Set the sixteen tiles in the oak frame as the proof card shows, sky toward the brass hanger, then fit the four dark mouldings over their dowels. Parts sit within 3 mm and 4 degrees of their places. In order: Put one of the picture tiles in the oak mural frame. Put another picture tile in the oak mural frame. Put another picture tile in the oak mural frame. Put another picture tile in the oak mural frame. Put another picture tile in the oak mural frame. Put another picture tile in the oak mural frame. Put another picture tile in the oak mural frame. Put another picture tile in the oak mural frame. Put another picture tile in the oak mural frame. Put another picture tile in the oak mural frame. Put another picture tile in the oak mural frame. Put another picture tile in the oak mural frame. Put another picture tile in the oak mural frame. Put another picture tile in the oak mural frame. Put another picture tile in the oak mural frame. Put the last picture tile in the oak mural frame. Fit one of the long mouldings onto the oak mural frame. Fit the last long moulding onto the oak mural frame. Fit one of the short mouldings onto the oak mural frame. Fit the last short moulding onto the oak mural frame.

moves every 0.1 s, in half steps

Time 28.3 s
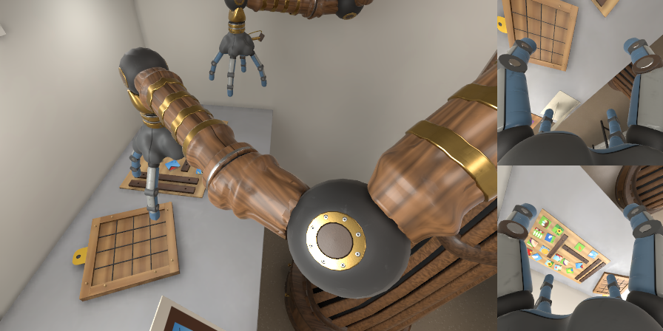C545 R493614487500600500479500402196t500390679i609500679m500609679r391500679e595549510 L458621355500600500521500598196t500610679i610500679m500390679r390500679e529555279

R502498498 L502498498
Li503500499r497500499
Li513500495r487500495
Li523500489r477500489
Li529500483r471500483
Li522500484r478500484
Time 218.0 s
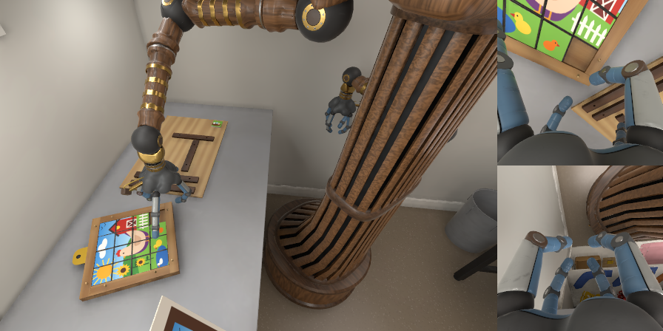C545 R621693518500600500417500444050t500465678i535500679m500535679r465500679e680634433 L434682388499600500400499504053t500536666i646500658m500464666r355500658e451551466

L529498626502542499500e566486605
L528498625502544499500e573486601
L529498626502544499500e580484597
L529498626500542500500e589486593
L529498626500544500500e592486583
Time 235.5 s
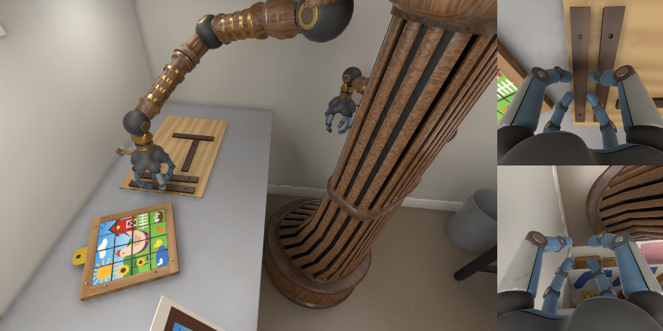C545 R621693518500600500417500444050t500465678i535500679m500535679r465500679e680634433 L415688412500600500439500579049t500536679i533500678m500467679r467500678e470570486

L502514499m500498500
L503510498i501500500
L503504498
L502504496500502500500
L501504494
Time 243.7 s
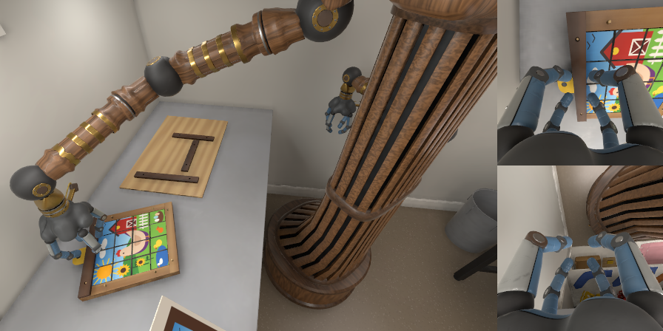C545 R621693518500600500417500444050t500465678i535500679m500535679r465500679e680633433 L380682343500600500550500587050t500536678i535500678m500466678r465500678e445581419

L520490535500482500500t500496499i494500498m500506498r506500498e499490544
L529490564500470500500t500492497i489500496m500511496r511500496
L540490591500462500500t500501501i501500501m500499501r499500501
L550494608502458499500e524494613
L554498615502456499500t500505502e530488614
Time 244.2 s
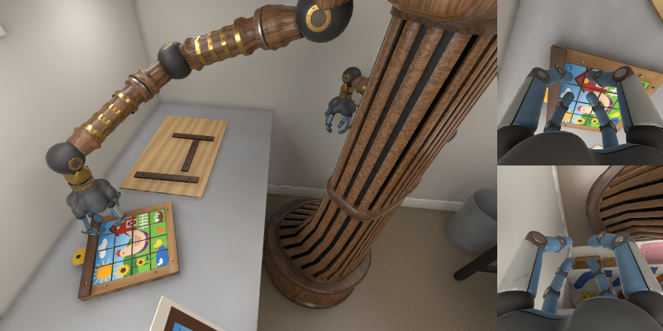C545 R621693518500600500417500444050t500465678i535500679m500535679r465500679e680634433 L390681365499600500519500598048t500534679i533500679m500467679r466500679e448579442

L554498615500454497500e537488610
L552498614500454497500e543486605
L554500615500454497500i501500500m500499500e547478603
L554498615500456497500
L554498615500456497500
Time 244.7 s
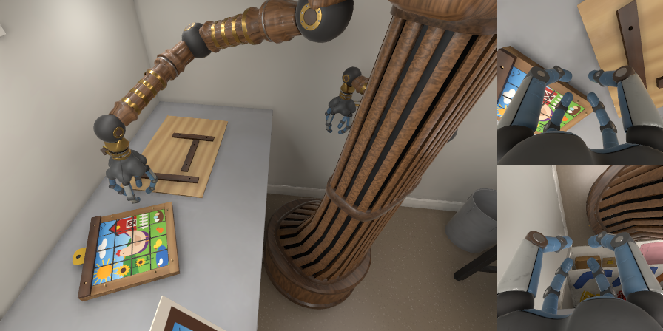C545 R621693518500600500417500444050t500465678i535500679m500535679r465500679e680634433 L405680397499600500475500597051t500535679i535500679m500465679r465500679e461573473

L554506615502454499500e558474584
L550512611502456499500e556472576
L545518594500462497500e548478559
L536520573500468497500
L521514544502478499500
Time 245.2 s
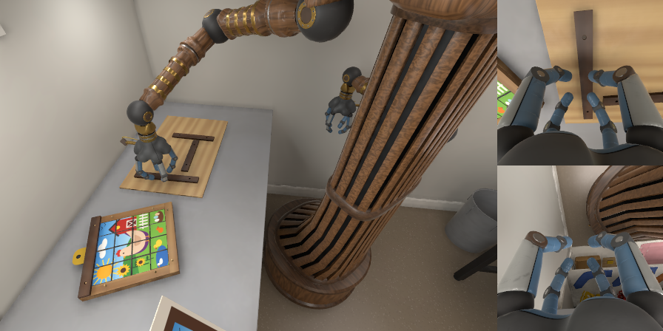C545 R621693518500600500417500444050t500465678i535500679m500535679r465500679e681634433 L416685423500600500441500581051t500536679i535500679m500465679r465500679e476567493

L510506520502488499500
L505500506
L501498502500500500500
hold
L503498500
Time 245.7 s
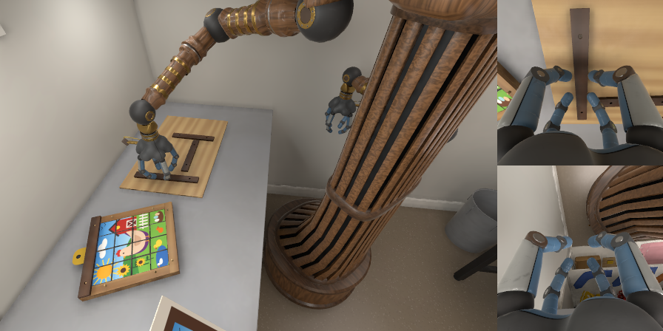C545 R621693518500600500417500444050t500465678i535500679m500535679r465500679e681634433 L417686425500600500439500579051t500536679i535500679m500465679r465500679e477567494

L503500500
L501508502500498500500
L501516504501494502500
L501520504
L501520502
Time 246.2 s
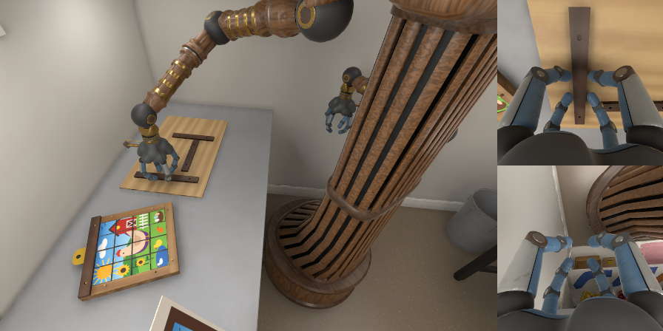C545 R621693518500600500417500444050t500465678i535500679m500535679r465500679e680634433 L416690426500600501437500577051t500536679i535500679m500465679r465500679e477569493

L502516499
L502510499
L503502500
hold
Lt500495500i495500500m500505500r505500500
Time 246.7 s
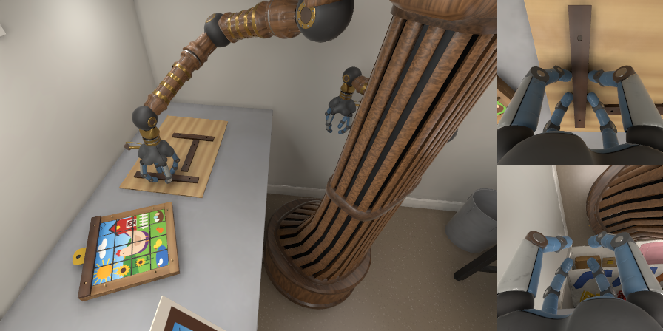C545 R621693518500600500417500444050t500465678i535500679m500535679r465500679e680634433 L416692425500600500437500577051t500535679i535500679m500465679r465500679e477571493

hold
Lt500495500i494500500m500506500r506500500
Lt500497498i495500498m500505498r504500498
Lt500492496i488500494m500512494r511500494
Lt500487494i480501490m500519490r518499491
L503500500500500500500t500486493i479502490m498520490r519498491
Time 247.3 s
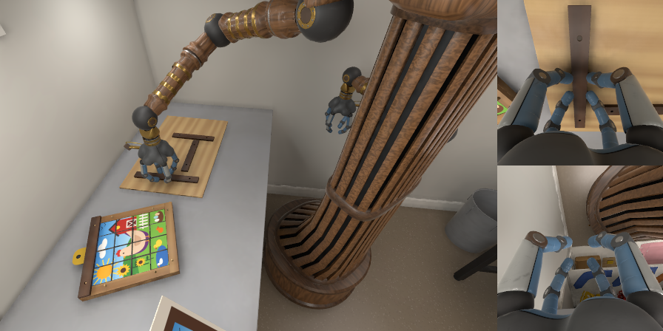C545 R621693518500600500417500444050t500465678i535500679m500535679r465500679e680634433 L416692426500600500437500577040t500530678i529497678m503471677r473502677e478571493

Li482505492m496516493r515496494
Li486507493m493513494r512494494
Lt500492497i485504493m495514494r513496493
Lm495514493
L502500499
L502496499
L502490499
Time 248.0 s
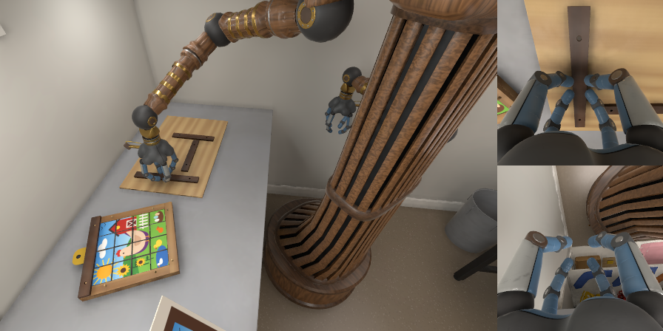C545 R621693518500600500417500444050t500465678i535500679m500535679r465500679e680634433 L416691426500600500437499578031t500525676i525495676m505474676r476504676e478570493

L503480498
L503474498
L503476500
L503480500e497484502
L502486499
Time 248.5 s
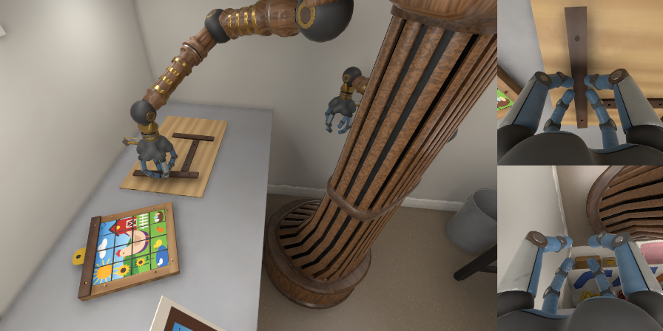C545 R621693518500600500417500444050t500465678i535500679m500535679r465500679e681633433 L416686426500600500437500577029t500524676i525494676m505476675r476506676e478567494

L502492499
hold
hold
L505486494500504500500
L508474481500512500500
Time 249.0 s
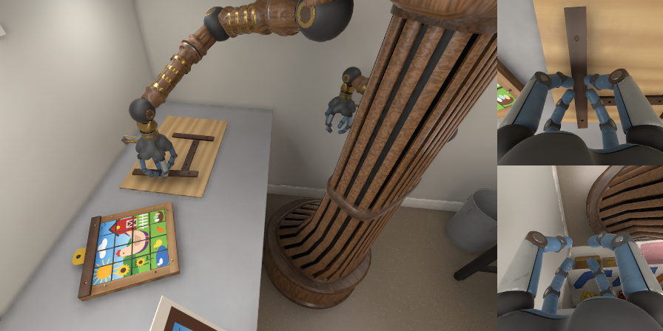C545 R621693518500600500417500444050t500465678i535500679m500535679r465500679e681633433 L417684425500600500439500579029t500524676i524494676m505476675r476506676e478566494

L519472455500526500500
L528478425500542500500
L536484399500554500500e476534466
L541490383500560500500e469542453
L545494372500562500500e468558439
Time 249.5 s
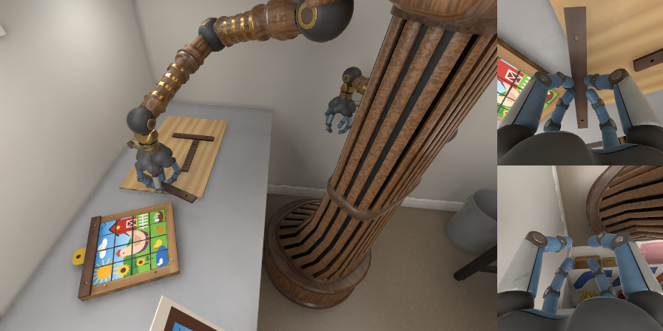C545 R621693518500600500417500444050t500465678i535500679m500535679r465500679e681634433 L425679399500600500481500598029t500524676i524494676m505476675r476506676e473573487

L547498368500564500500e471568429
L547504368500564500500e473574420
L548508372500562500500e478574413
L541512390500558500500e486568420
L533514412498550501500e496558432
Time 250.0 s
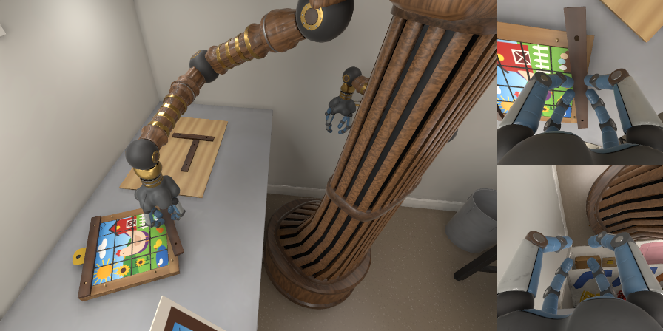C545 R621693518500600500417500444050t500465678i535500679m500535679r465500679e680634433 L436681368500600501535499594029t500524676i524494676m505476675r476506676e466592465

L522510443498534501500
L512504473498518501500
L505502491
hold
L503500500
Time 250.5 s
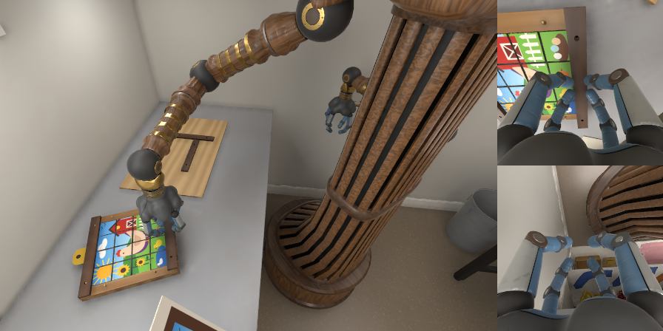C545 R621693518500600500417500444050t500465678i535500679m500535679r465500679e680634433 L439683360500600500551500586029t500524676i524494676m505476675r476506676e466598459

hold
L502498499
hold
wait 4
L501500502500502500500
L501504504
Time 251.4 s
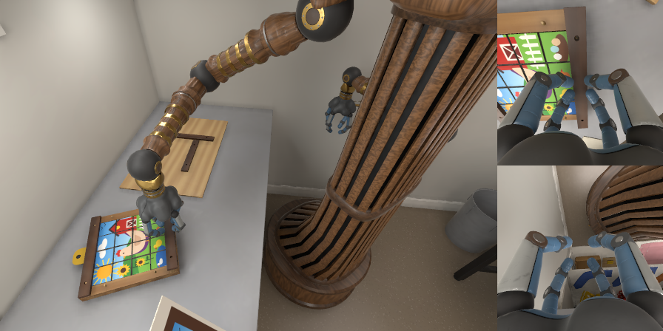C545 R621693518500600500417500444050t500465678i535500679m500535679r465500679e680633433 L438684360500600500551500586029t500524676i524494676m505476675r476506676e467599459

L500504503
L503504500
L504506499
L502506499
L502504499
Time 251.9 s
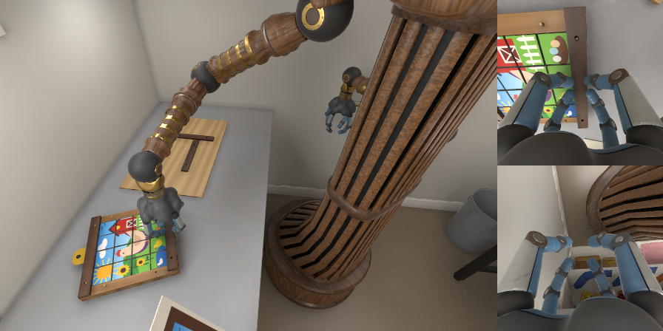C545 R621693518500600500417500444050t500465678i535500679m500535679r465500679e680633433 L438686360500600500551500586029t500524676i524494676m505476675r476506676e467599459

L503504500
L503504500
L504504499
L504506499500500500500
hold
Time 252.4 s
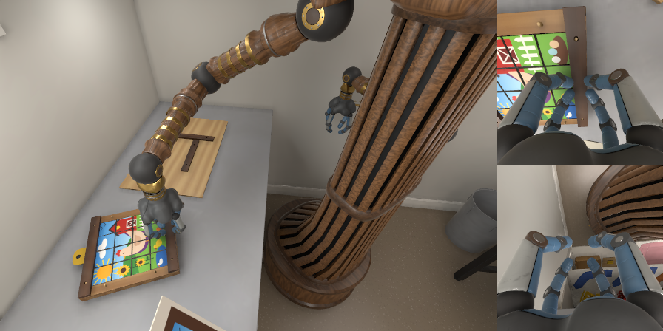C545 R621693518500600500417500444050t500465678i535500679m500535679r465500679e680633433 L438687360500600500551500586028t500524676i524493676m505476675r476506675e468600458

L503504500
hold
hold
Lt500496497i490504494m496510495r510496495
L503502500500500500500t500503500i499504498m496501499r501496499
L503500500t500511503i510504502m496490503r490496503
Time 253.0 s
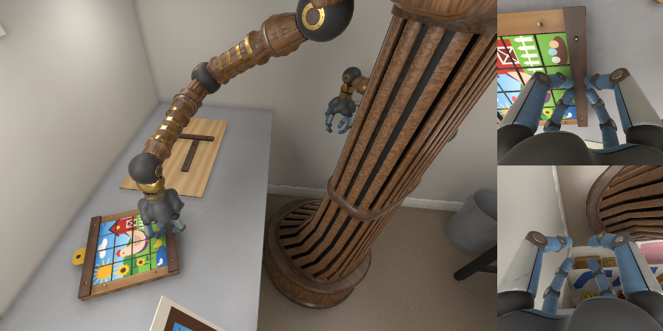C545 R621693518500600500417500444050t500465678i535500679m500535679r465500679e680634433 L438687360500600500551500586030t500525675i525493675m505476675r476506675e468600458

L504496499t500513503i513504503m496486503r486496503
L504490499t500513503i514505503m496486503r485495503
L503484500t500505501i508504502m498493502r492497502
L503480500i502502501m499498501r498498501
L503478500t500497500i498501500m500502500r503499500
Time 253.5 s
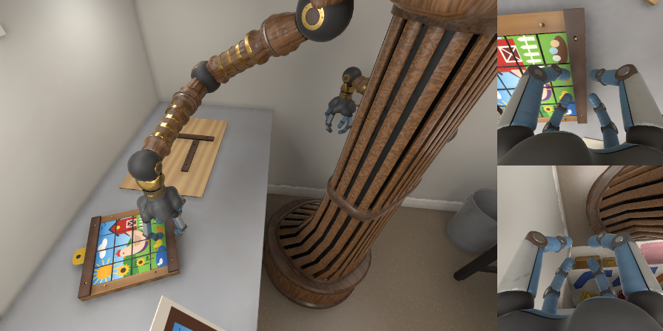C545 R621693518500600500417500444050t500465678i535500679m500535679r465500679e680634433 L439684360500600500551500586057t500538679i539500679m500462679r461500679e467599459

L502482506t500497499i496500498m500504498r504500498
L501486517500502500500t500493497i490500496m500511496r511500496e501488517
L503490546500506500500t500499499i498500499m500503499r503500499e515488539
L503492579500510500500t500495499i493500498m500507498r507500498e535488564
L505492608500512500500t500491497i488500495m500512495r512500495e553484588
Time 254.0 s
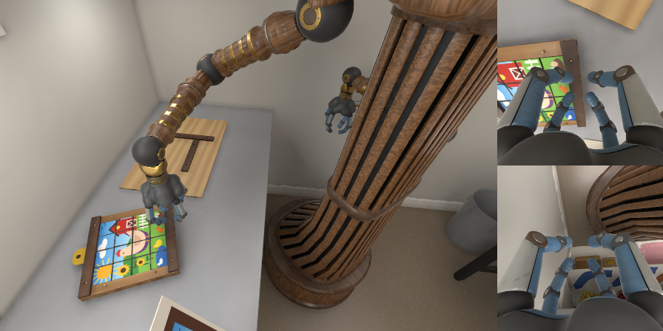C545 R621693518500600500417500444050t500465678i535500679m500535679r465500679e680634433 L439681374500600500556500583041t500532677i530500676m500471676r471500676e471596468

L505494628500514500500t500489495i484500493m500515493r515500493e567478597
L504496636502514499500t500506503i508500504m500492504r491500504e576472598
L504498639502514499500e578470591
L504500639502514499500e582468586
L504498639502516499500e584466576
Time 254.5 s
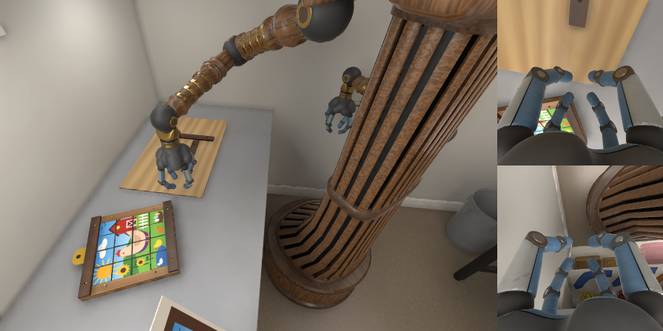C545 R621693518500600500417500444050t500465678i535500679m500535679r465500679e680634433 L439681413500600500567500574049t500535679i534500678m500466679r465500679e493589495

L504496639502516499500e585464568
L504500639500514500500e584464559
L502506637500514500500e579466550
L503512632502514499500e571474539
L504518613502512499500e558484526
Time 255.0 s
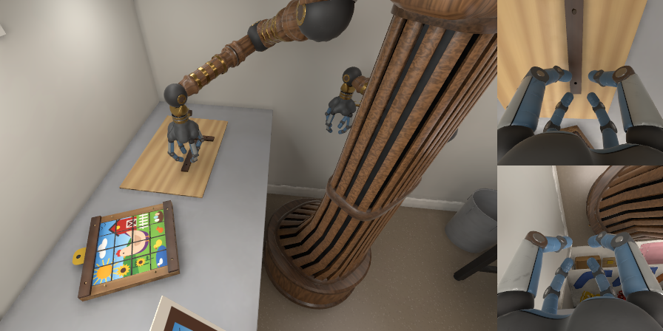C545 R622693518500600500417500444050t500465678i535500679m500535679r465500679e680634433 L440683450500600500577500564050t500535679i535500679m500466679r465500679e516580510

L503518589501510502500e543490517
L500514553501508502500
L501508524
L500502507
hold
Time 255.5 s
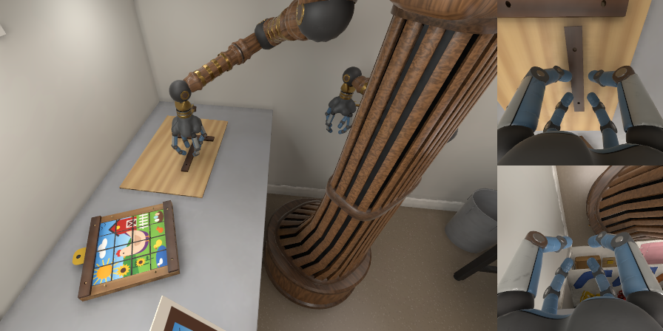C545 R622693518500600500417500444050t500465678i535500679m500535679r465500679e681634433 L440686461500600500580500561050t500535679i535500679m500466679r465500679e523579513

hold
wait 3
L500500497
hold
hold
hold
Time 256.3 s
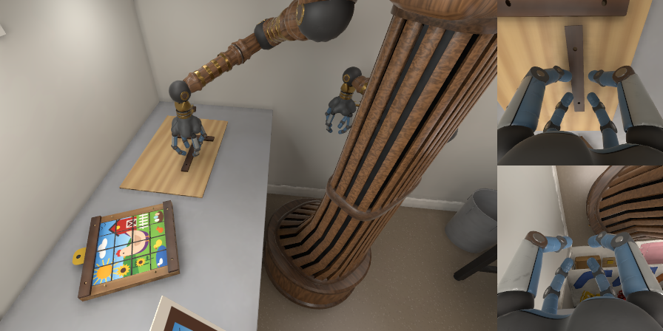C545 R622693518500600500417500444050t500465678i535500679m500535679r465500679e680634433 L440686461500600500579500561050t500535679i535500679m500466679r465500679e523579513

L498508497502496499500
L493518498502494499500
L495524496500496500500
L499522498
L502516499
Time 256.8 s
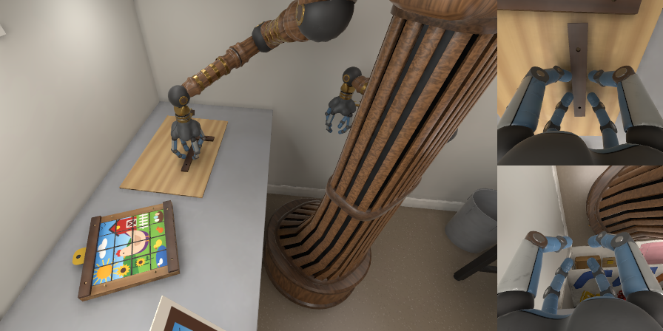C545 R622693518500600500417500444050t500465678i535500679m500535679r465500679e680634433 L439691461501600500578499563050t500535679i535500679m500466679r465500679e521581511

L502508499
Lm500499500
hold
Lt500494500i495500500m500505500r505500500
hold
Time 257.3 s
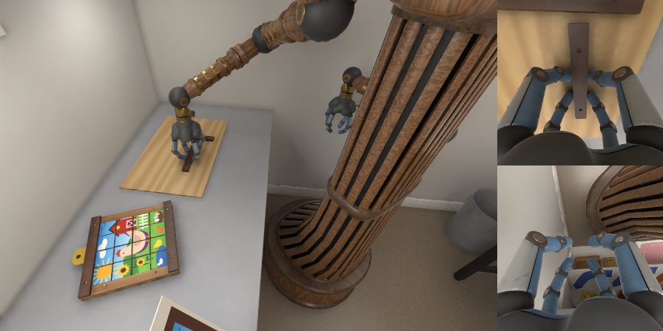C545 R622693518500600500417500444050t500465678i535500679m500535679r465500679e680634433 L439692461500600500578500563047t500533679i534500679m500466679r466500679e521582511

Lt500494500i495500500r506500500
Lt500497498i495501498m500505498r505500498
Lt500492495i488501494m500513494r512500494
Lt500487493i480501490m499520490r519499490
Lt500486493i480502490m498519490r518498491
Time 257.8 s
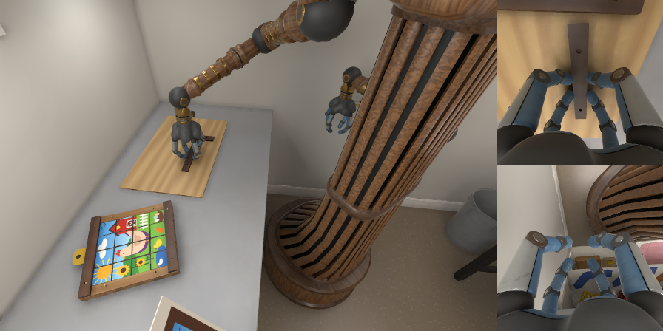C545 R622693518500600500417500444050t500465678i535500679m500535679r465500679e680634433 L439692461500600500578500563037t500529678i527496676m503473676r473503676e521582511

Li484505492m496516492r514496493
Li487508494m494512494r511494495
Li486505493m496514493r513496493
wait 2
L502496499
L500490497
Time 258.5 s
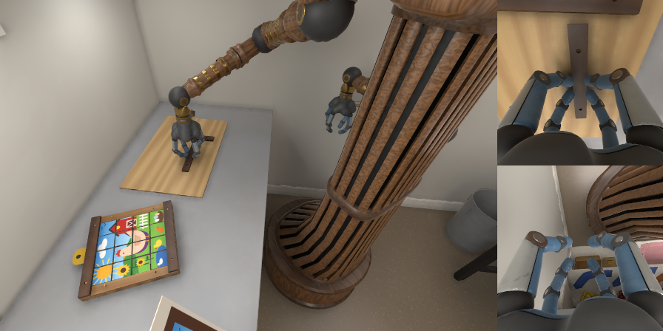C545 R622693518500600500417500444050t500465678i535500679m500535679r465500679e680634433 L439691461500600500578499563030t500525676i525495676m504475676r475505675e521582511

L500482497
L502476499
L502476499
L502480499
L500488500
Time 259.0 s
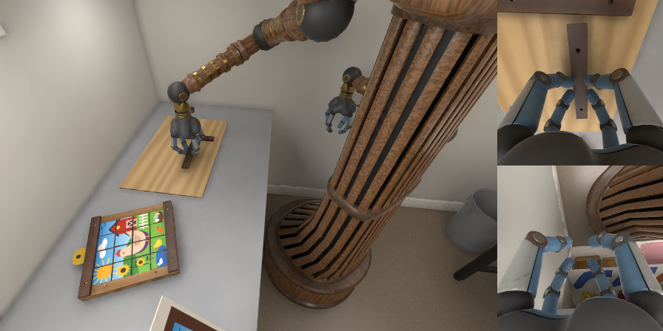C545 R622693518500600500417500444050t500465678i535500679m500535679r465500679e680634433 L439686461500600500578500563030t500525676i524494675m504476676r475506675e521579512

L500494500
hold
hold
L501486492500502500500e494490502
L500474480500506500500
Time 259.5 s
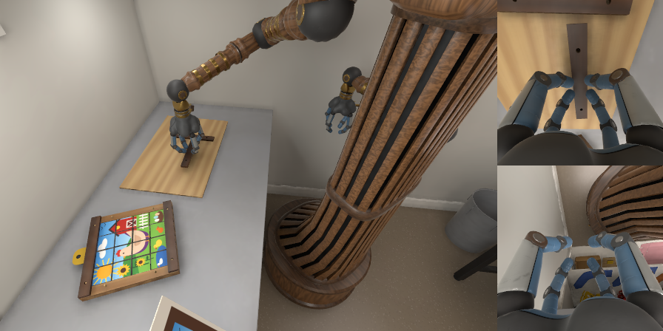C545 R622693518500600500417500444050t500465678i535500679m500535679r465500679e680634433 L439683460500600500578500562030t500525676i524494675m504476676r475506675e521578513

L495474454500512500500
L490480425500520500500
L488486396500526500500
L485490375500530500500e437546455
L483496367500532500500e426550443
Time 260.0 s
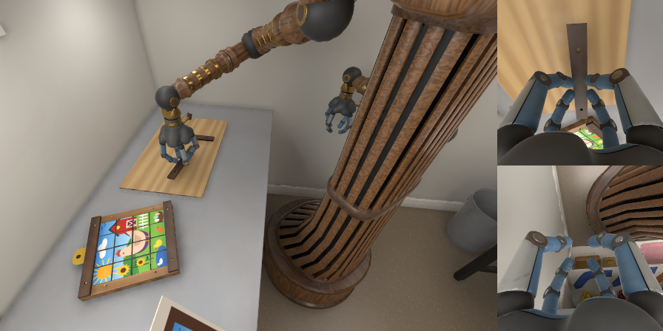C545 R622693518500600500417500444050t500465678i535500679m500535679r465500679e681633433 L435679434500600500591500542030t500525676i524494675m504476675r475506675e510586506

L483498364500532500500e426554433
L483500364500530500500
L483498364501530502500
L485498365501532502500
L484500365498532501500e436546408
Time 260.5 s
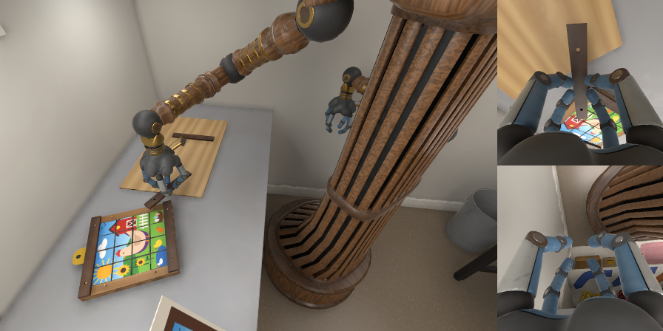C545 R621693518500600500417500444050t500465678i535500679m500535679r465500679e680634433 L430679396501600501599499512030t500525676i524494675m504476675r475506675e490601483

L484500365498530501500e437538402
L484498365500530503500e442536396
L484498365500532503500e447530392
L486498367500532503500e452524388
L485498370500530503500e456516387
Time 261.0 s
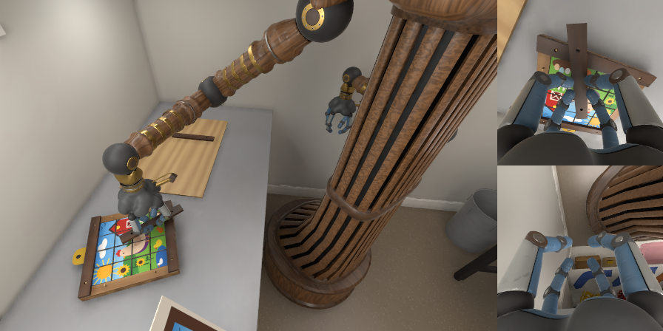C545 R621693518500600500417500444050t500465678i535500679m500535679r465500679e680634433 L425680358501600501598499481030t500525676i524494675m504476675r475506675e473610453

L484498371498528504500e460508389
L483502374497528502500e464502391
L486506377497530502500e468498390
L486510390498528504500
L487512409498524504500
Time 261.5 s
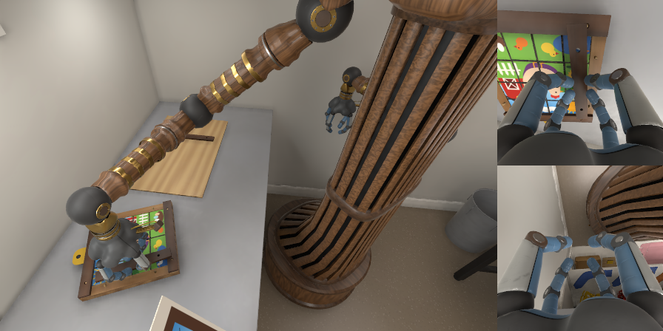C545 R621693518500600500417500444050t500465678i535500679m500535679r465500679e680634433 L421682325501600501589499455030t500525676i524494675m504476675r475506675e463610421

L492508443498516504500
L496504472498508504500
L497500490
hold
hold
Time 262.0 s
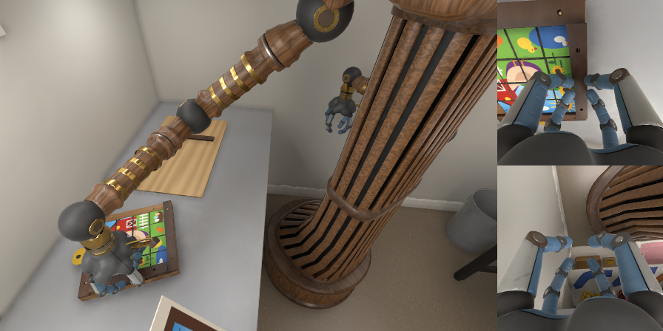C545 R622693518500600500417500444050t500465678i535500679m500535679r465500679e680634433 L419684319500600501586500450030t500525676i524494675m504476675r475506675e463610413

L501498502498500501500
hold
hold
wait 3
L501498502
hold
